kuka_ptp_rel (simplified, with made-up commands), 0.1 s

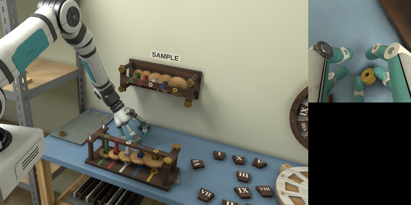R joints 14 58 91 -63 48 -44, 576 -301 44, -12 -65 -75, 12 74 -67, 46, tips 0 -29 145, 27 -9 145, 20 25 146, -20 24 146, -27 -9 145. Torso joints 778. Base. Camera -422 -462 688, 90 10 -43, 14 -99 6

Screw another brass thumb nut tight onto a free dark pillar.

PTP_REL {A1 -1.20, A2 1.87, A3 -1.56, A4 -1.32, A5 3.71, A6 3.07}
GRIP(42.6)
